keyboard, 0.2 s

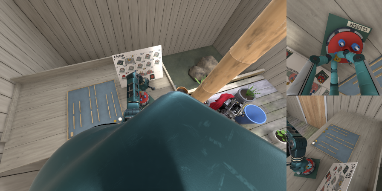R -4 789 445, 0 100 1, -88 0 -48, 12, tips 0 -7 151, 16 9 151, -16 9 152. Base. Head -53 63. Camera 885, 0 89 46, 100 0 0

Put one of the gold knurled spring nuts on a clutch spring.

> s1 e8 x12 middle 1 0 0
